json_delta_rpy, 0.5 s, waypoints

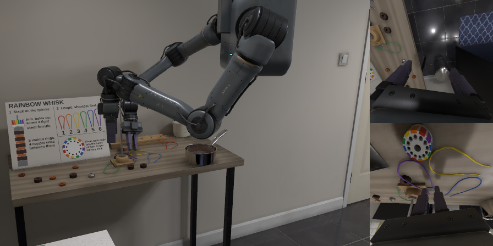R 435 -351 48, -5 53 -84, -92 -36 -17, 18. L 499 18 226, 0 0 -100, 0 100 0, 94. Base. Camera 403 1297 617, -12 -96 -26, -99 12 2

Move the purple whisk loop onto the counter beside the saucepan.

{"right": {"position": {"x": -0.1, "y": 7.0, "z": -26.5}, "rotation": {"roll": -0.4, "pitch": 0.4, "yaw": 0.4}}, "left": {"position": {"x": 0.0, "y": 0.2, "z": 0.1}}, "base": {"forward": 0.0, "left": 0.1, "turn_left": 0.0}}
